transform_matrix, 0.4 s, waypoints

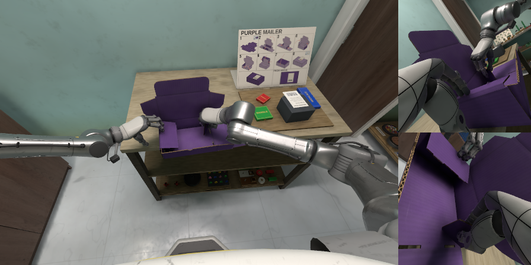R 631 -88 861, 35 0 -94, 42 89 15, 0, tips 18 46 132, 18 58 135, 7 49 68, -11 47 60. L 582 126 897, 29 -53 -80, -42 67 -60, 78, tips 8 19 129, 23 -72 135, 8 -78 135, -11 -77 131. Base. Head -5 52. Camera 128 -6 1476, 61 -6 -79, -9 -100 0
right matrix: -0.835 0.423 0.351 0.631 0.451 0.893 -0.004 -0.088 -0.315 0.154 -0.936 0.861; gripper: 0.000; thumb: 0.018 0.046 0.132; index: 0.018 0.058 0.135; middle: 0.007 0.049 0.068; ring: -0.011 0.047 0.060
left matrix: -0.859 -0.424 0.287 0.582 -0.511 0.675 -0.532 0.126 0.032 -0.604 -0.797 0.897; gripper: 0.078; thumb: 0.008 0.019 0.129; index: 0.023 -0.072 0.135; middle: 0.008 -0.078 0.135; ring: -0.011 -0.077 0.131
base: 0.000 0.000 0.000
head: -0.092 0.915

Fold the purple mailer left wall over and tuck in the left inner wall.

right matrix: -0.837 0.426 0.343 0.630 0.450 0.893 -0.009 -0.089 -0.310 0.147 -0.939 0.854; thumb: 0.026 0.075 0.116; index: 0.024 0.028 0.119; middle: 0.007 0.048 0.068
left matrix: -0.928 -0.313 0.201 0.584 -0.372 0.762 -0.530 0.126 0.012 -0.567 -0.824 0.896; gripper: 0.075; thumb: 0.008 0.020 0.129; index: 0.026 -0.062 0.135; middle: 0.008 -0.079 0.135
